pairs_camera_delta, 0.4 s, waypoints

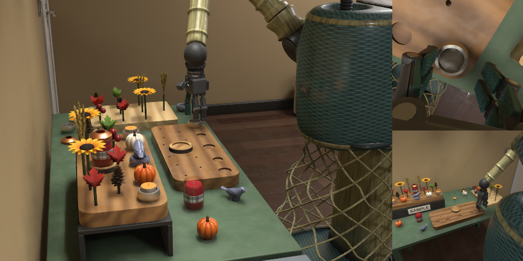R -3 -63 2028, 0 93 36, -40 -33 86, 68. Camera 746, 0 -94 -35

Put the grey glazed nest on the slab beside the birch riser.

position x=-2 y=-69 z=+144 rotation rx=+0.0 ry=+0.1 rz=-0.1
